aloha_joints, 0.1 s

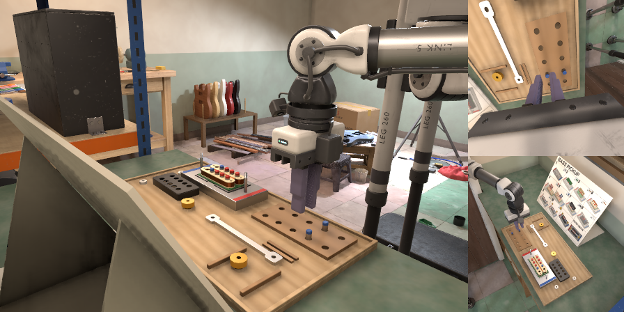R joints -59 100 87 125 80 86 25, 630 -29 73, 0 0 -100, -100 2 0, 16. Torso joints 647. Camera 1039 275 316, -62 -71 -32, -76 65 1
[-1.030, 1.752, 1.522, 2.184, 1.395, 1.508, 0.435, 0.14, 0.647]

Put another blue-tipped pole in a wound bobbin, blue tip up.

[-1.058, 1.729, 1.567, 2.191, 1.440, 1.488, 0.460, 0.14, 0.647]
